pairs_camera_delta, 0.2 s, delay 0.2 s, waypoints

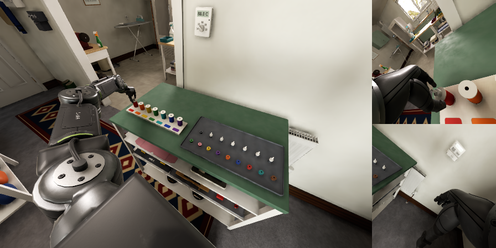R 536 254 137, 0 70 72, 61 -57 55, 81, tips 13 -10 103, 18 89 104, 3 90 105, -11 90 102, -24 88 86. L -350 -169 832, 0 66 75, -7 75 -66, 23, tips 13 -12 105, 13 -59 105, 5 -37 61, -8 -33 54, -18 -34 48. Base. Head 38 46. Camera 558, 0 -70 -72

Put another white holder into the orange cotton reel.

R: position x=+0 y=+1 z=-1 rotation rx=+0.2 ry=+0.0 rz=+0.0 | L: position x=+95 y=+10 z=-65 rotation rx=+0.2 ry=+4.5 rz=+4.3 grip=-7 thumb thumb_x=-1 thumb_y=-7 thumb_z=+0 index index_x=+0 index_y=+0 index_z=+0 middle middle_x=+0 middle_y=+0 middle_z=+0 ring ring_x=+0 ring_y=+0 ring_z=+1 little little_x=+1 little_y=+0 little_z=-1 | base forward=+0 left=+0 turn_left=+0.0 | head pan=-0.2 tilt=+0.0
